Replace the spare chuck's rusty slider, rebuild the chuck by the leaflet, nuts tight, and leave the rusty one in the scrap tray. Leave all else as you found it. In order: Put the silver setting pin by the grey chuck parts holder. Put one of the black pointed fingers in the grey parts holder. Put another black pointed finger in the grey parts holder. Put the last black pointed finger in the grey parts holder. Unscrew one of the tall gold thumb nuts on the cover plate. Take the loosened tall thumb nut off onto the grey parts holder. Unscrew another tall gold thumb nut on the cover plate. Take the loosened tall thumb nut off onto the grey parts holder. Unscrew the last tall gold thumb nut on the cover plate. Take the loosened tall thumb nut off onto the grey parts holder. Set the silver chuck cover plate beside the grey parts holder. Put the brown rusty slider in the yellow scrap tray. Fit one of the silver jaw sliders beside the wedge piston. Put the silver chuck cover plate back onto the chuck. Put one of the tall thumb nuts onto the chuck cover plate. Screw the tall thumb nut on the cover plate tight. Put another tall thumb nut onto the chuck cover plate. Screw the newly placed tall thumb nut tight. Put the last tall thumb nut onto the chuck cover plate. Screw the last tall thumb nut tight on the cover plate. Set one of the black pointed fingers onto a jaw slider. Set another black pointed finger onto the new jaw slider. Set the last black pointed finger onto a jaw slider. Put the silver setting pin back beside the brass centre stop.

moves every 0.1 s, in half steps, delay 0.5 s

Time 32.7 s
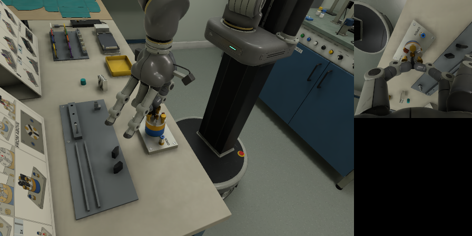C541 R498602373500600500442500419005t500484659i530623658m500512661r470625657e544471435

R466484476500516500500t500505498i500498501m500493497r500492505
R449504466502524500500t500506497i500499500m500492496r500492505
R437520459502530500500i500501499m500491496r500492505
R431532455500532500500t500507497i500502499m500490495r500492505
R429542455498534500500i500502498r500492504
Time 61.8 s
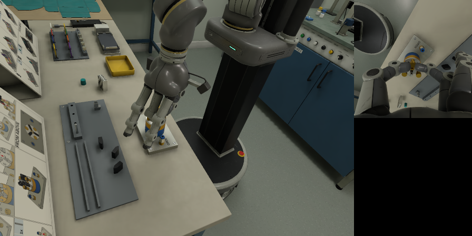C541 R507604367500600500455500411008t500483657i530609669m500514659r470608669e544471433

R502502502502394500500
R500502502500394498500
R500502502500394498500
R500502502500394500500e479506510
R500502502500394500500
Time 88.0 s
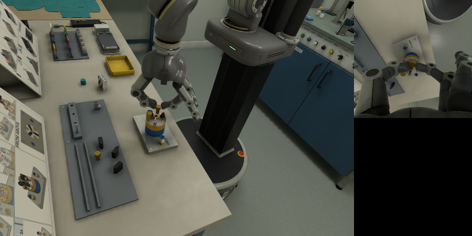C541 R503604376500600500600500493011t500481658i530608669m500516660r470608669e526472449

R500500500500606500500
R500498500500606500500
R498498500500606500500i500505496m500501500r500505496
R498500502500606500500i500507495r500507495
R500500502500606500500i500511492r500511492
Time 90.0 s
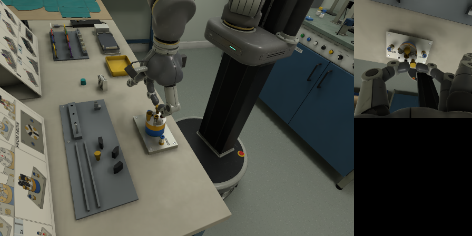C541 R503604377500600500455500589013t500481658i530622659m500517660r470624658e555470430

hold
R498500502500502502500
hold
hold
R500500500500490500500t500504500i500502498m500496500
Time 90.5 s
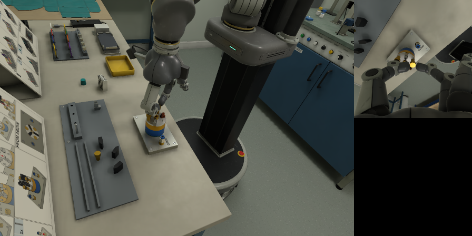C541 R503604377500600500548500588013t500481658i530622659m500517660r470623658e564473423

R500500500500476500500t500505500
R500500500502442500500m500496500
R500500500502408500500t500500499m500499500
R500502500500394498500t500501499i500502498m500496498r500499500
R498502502500394498500t500502498i500499501m500495497r500497503
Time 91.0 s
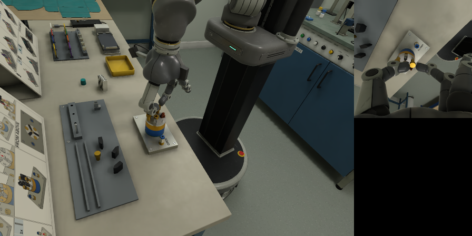C541 R503604377500600500550500587013t500481658i530622659m500517660r470623658e565473423

R498500500500394500500i500497502r500496504
R498500500500394500500i500497502r500497502
R500502500500394498500i500497502r500497502
R500502500500392498500i500494504r500498501
R500500500498394500500i500493505
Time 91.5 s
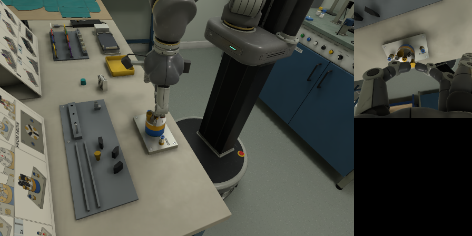C541 R503604377500600500478500598008t500483657i530620661m500514660r470621660e559471427

R500500498498394500500
R500502498500394500500i500495503
R500502498500394500500
R500502498500394500500
R500502500500394500500
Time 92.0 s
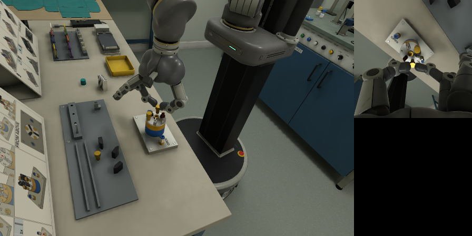C541 R503604377500600500405500530008t500483657i530614665m500514659r470611668e551469433

R500502500500392500500
R502502500502392500500
R502502500502394500500
R502502500500394498500
R502502500500394498500
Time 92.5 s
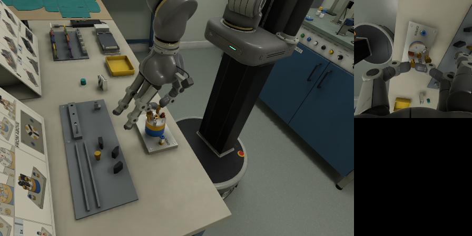C541 R503604376499600500426499433008t500483657i530608669m500514659r470610669e544469438

R502502500500394500500
R502502500500394500500
R500502500500394500500
R500502502500394500500
R500502502500394500500
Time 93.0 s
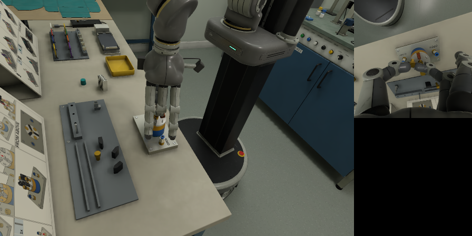C541 R503604376500600500521500402008t500483657i530608669m500514659r470610669e536469443

R500502500502394500500
R500502500502394500500
R500502500500394500500
R500502500500402500500
R500502500500440500500
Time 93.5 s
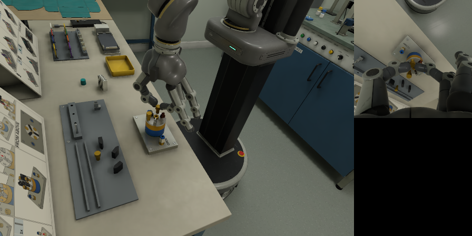C541 R503604376500600500595500469008t500482657i530608669m500514659r470610669e529471448

hold
hold
hold
R500502500500510498500t500501500m500498500r500503498
R500502500500524498500t500499500m500499500r500501500
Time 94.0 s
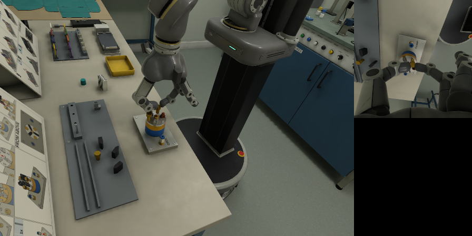C541 R503604377500600500580500560008t500483657i530608669m500514659r470610669e522474452

R500502500500558500500t500498500m500502500
R500502498502592500500
R502502498502606500500r500499501
R500500500500608500500r500500501
R500498500500608502500
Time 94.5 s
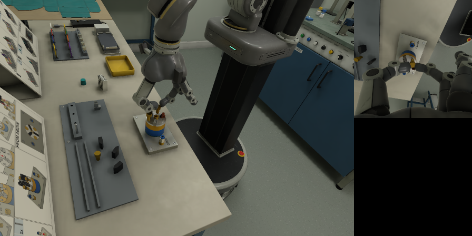C541 R503604377500600500581500559008t500483657i530608669m500514659r470610669e521474453

R500500500500606500500
R500500498500606500500i500508495m500501500r500508494
R498500500500606500500i500510494r500512491
R500500500500606500500r500511492
R500500500500606500500t500500501i500505496m500501501r500507495
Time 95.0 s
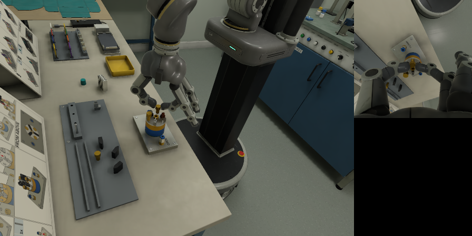C541 R503604376500600500596500472011t500481657i530608669m500516659r470610669e527472449

R498498500500606500500i500503497r500506495
R498498500500606500500i500503497r500505496
R500500500500608500500
R500500500500606500500i500502498r500503497
R500500502500606500500i500501499r500501499
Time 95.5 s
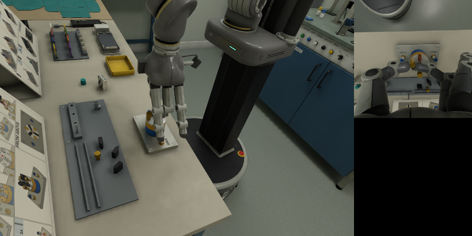C541 R503604376500600500525500403012t500481657i530618663m500516659r470615665e534470444

R498502502500606500500
R500500500500606500500i500501499r500504497
R500500500500606500500i500502498r500505496
R500500502500606500500
R500500502500606500500i500502499r500502498
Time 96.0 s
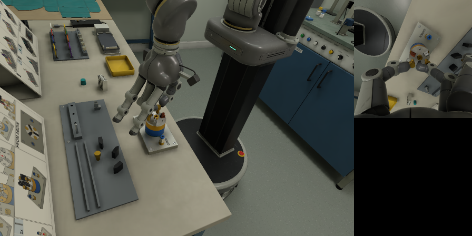C541 R503604376500600500429500430013t500481658i530621660m500517660r470620661e541469439

R500500502500606500500
R502500500502606500500r500502498
R502500500502606500500r500503497
R500500500500606502500i500500499r500504496
R500500502500606502500
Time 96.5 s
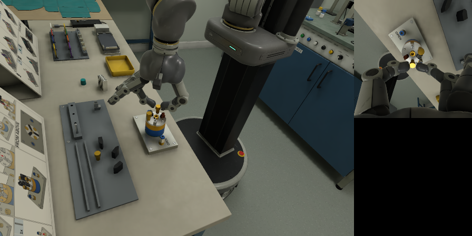C541 R502604377500600500404500526013t500481658i530623658m500517660r470623659e548469434

R502500502500606500500
R502500500500606500500i500503497r500503497
R500500500500598500500i500503497
R500500500500560500500i500503497
Rr500503497
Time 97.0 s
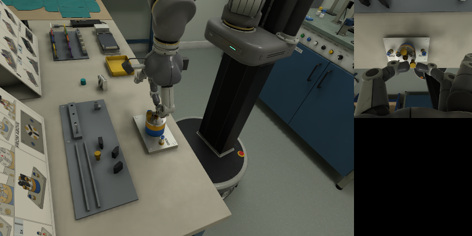C541 R503604377500600500474500597013t500481658i530623659m500517660r470621660e557470429

Ri500503497
Ri500506494
Rt500504500m500496500r500505495
R500502500500492500500t500505500m500495500r500505495
R500502500500478500500t500505500m500495500
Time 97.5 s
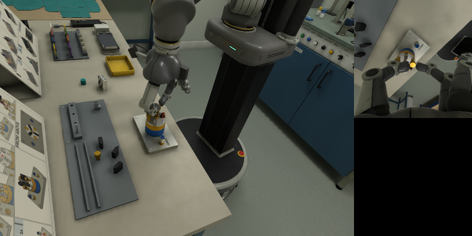C541 R503604377500600500551500586013t500481658i530619662m500517660r470620661e564473423

R500500500500442500500t500500499m500499499
R500502502500408500500t500501498i500504496m500496497r500503497
R498502502500394500500t500502498i500501499m500495497r500501500
R498500500500392500500i500499501r500499501
R500500500500394500500t500503499i500499501r500498501
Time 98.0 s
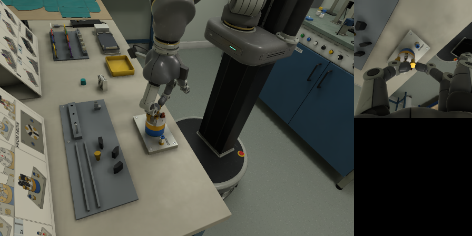C541 R503604377500600500546500589008t500483658i530619662m500515661r470619662e564473423

R498500500500394500500r500497502
R498500500500394500500i500499500r500497502
R500500500500392500500i500499501r500494504
R500500500500394500500
R500502498500394498500i500497502r500494504
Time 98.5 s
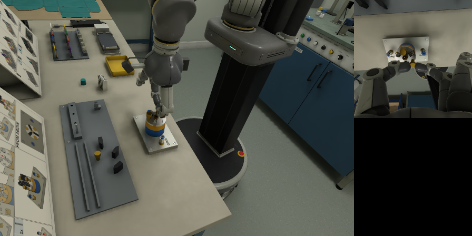C541 R503604377500600500459500591008t500483658i530616664m500514660r470619662e557471428

R500502498500394498500i500499501r500496503
R500500498500394500500
R500502498500394500500
R500502500500394500500
R500502500500394500500
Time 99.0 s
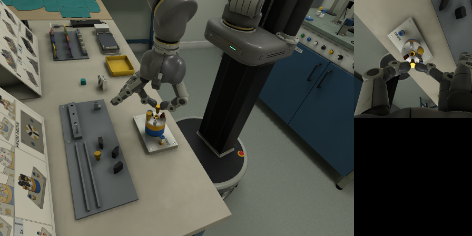C541 R503604377500600500401500510008t500483658i530616664m500514660r470611667e549469434

R500502500500392498500
R500502500500392498500
R500502500500394500500
R502502500500394500500
R502502500500394500500
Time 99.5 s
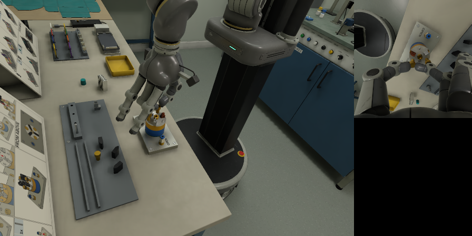C541 R503604376499600500441500419008t500483658i530614666m500514659r470608670e542469439

R500502500500394500500
R500502500500394500500
R500502500502394500500
R500502500502394500500
R500502500500394500500
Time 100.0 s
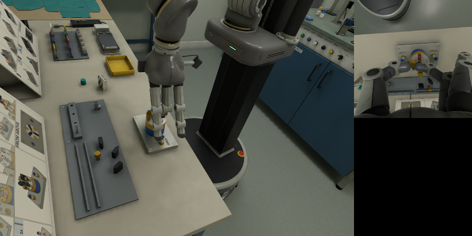C541 R503604376500600500541500409008t500483658i530614666m500514659r470608670e534470444

R500502500500394500500
R500502500500394500500
R500502500500400498500
R500502500500440498500
R500504500500482500500
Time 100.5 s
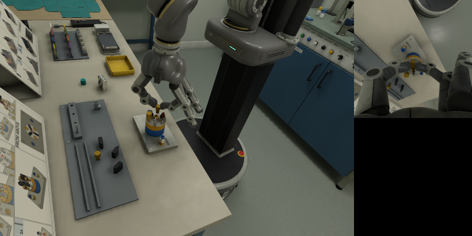C541 R503604377500600500599500489008t500483658i530614666m500514659r470608670e527471448

hold
hold
R500502500500510500500t500501499m500498499
R500502500502524500500t500499500m500499500
R502504500502560500500t500498500m500501500
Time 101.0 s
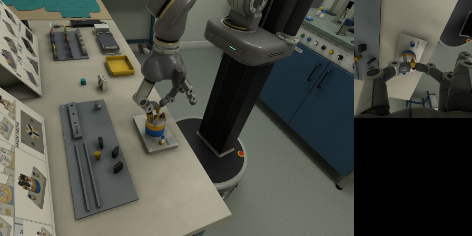C541 R503604377500600500578500563008t500483658i530614666m500514660r470608670e520474453

R502504500500592500500m500502500
R500502498500606500500
R500500500500608500500
R500500500500608500500
R500500500500608500500
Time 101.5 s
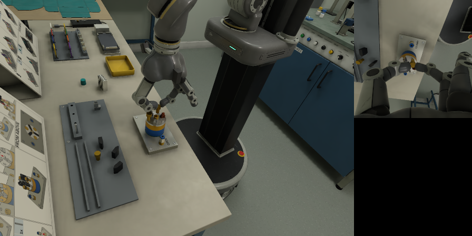C541 R503604377500600500586500551008t500483657i530614666m500514659r470608670e521474452

R500500500500606500500
R500498500500606500500
R500500500500606500500
R500500498500606500500
R500500500500606500500
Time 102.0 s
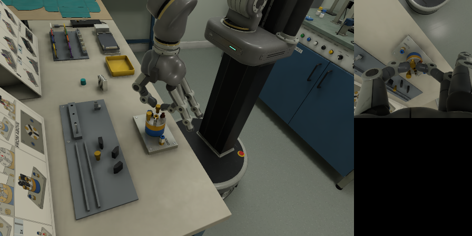C541 R503604376500600500588500453012t500481657i530614666m500516660r470608670e528471448

R500500500500606500500
R500500500500606500500
R498500500500608500500
R498500500500606500500
R498500500500606500500
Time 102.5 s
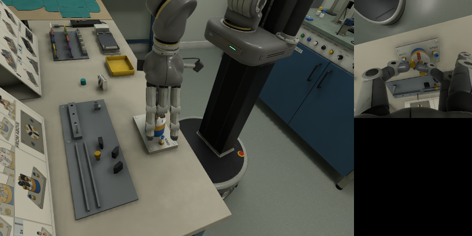C541 R503604376500600500504500400012t500481657i530614666m500516660r470608670e535470443

R500500502500606500500
R500500502500606500500
R500500500500606500500
R500500500500606500500
R500500502500606500500
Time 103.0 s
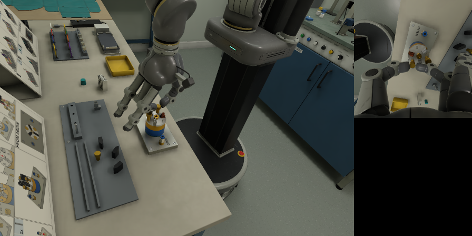C541 R502604376500600500416500446012t500481657i530614666m500516659r470608670e542469438

R502500502502606500500
R502500500502606500500i500502498r500504497
R500500500500606502500
R500500500500606502500r500503498
R502500502500606500500i500504497r500502499
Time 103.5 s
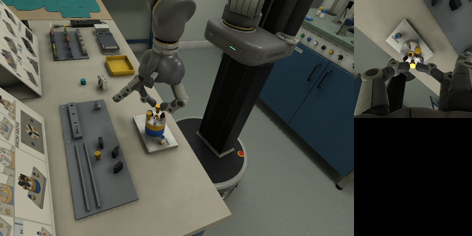C541 R502604376500600500411500546012t500481657i530614666m500516659r470608670e550469433

R502500500500606500500i500506495r500505496
R500500500500598500500i500509493r500507495
R500500500500560500500i500509492r500508493
R500500500500520500500i500509493r500507495
Ri500505496m500501501r500504496
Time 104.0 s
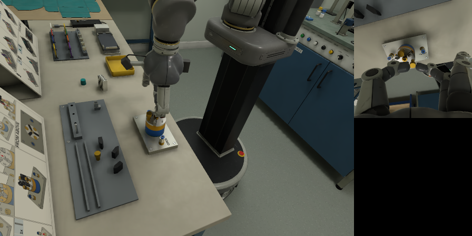C541 R503604377500600500495500600012t500481657i530612668m500516659r470612667e558471428

Ri500505496
Rt500504500i500505496m500497500r500503497
R500500500500490500500t500505500m500495500
R500500500500476500500m500495500
R500500502500442500500t500500499m500499499r500501500
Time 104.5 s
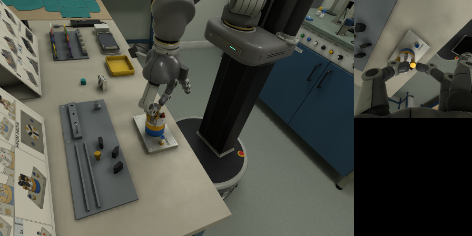C541 R503604377500600500551500586012t500481657i530619662m500516659r470621660e564473423

R500502502500408500500t500501498i500498502m500496497r500497503
R498502502500394500500t500502498i500494505m500495497r500494505
R498500500500394500500t500503499i500493506r500493506
R498500500500394500500i500494505r500492506
R498500500500394500500i500494505r500492506
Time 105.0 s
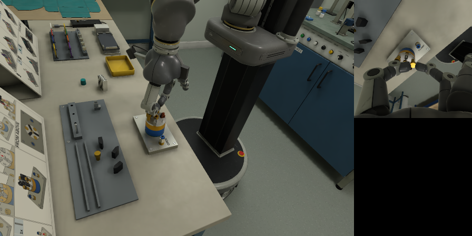C541 R503604377500600500537500593009t500483658i530624657m500515661r470624657e563473424

R498500500500394500500r500492505
R498500498500394500500i500497502r500493504
R498500498500394500500i500500499
R500502498500392498500
R500502498500394498500
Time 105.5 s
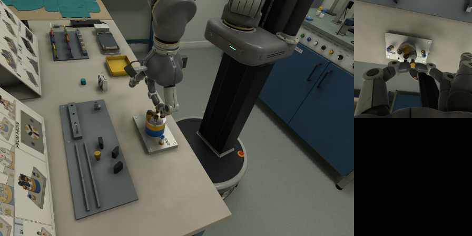C541 R503604377500600500440500580009t500482657i530618663m500514660r470616664e555470430

R500502498500394500500
R500502498500394500500
R500502498500394498500
R500502498500392498500
R500502500500394500500
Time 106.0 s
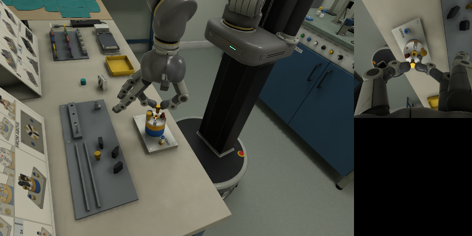C541 R503604377500600500401500489008t500482658i530610669m500514660r470608669e547469435

R502502500500394500500
R502502500500394500500
R502502500500394500500
R502502500500394500500
R500502500502394498500
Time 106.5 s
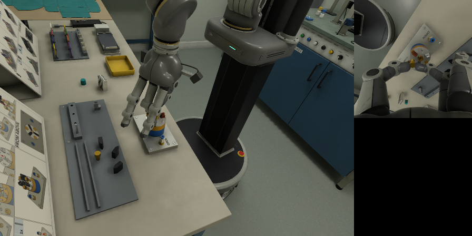C541 R503604376500600500459500409008t500482658i530610669m500514660r470608669e540469440

R500502500502394500500
R500502500500394500500
R502502502500392500500
R500502502500392500500
R500502502500394500500
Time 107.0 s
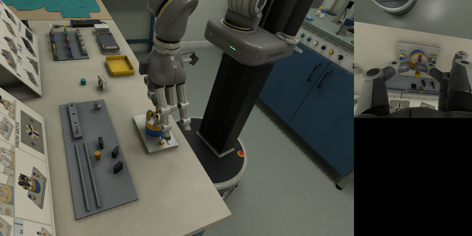C541 R503604376500600500558500419008t500482658i530610669m500514660r470608669e533470445

R500504502500394498500
R500500502500402498500
R500484500500440500500
R500464496
R497452480500510500500t500504498i500504497r500498502
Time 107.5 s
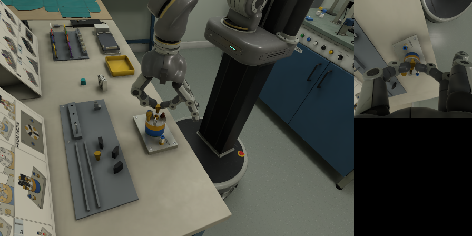C541 R503604376500600500600500510008t500483658i530610669m500514659r470608669e526472450

R487454461500524500500i500503498m500495498r500497503
R477474432502536500500t500505497i500502499r500495503
R471498412502546500500i500500499m500493497r500492504
R471520402500550500500t500505497i500498501
R471530404500550500500i500497502r500493503
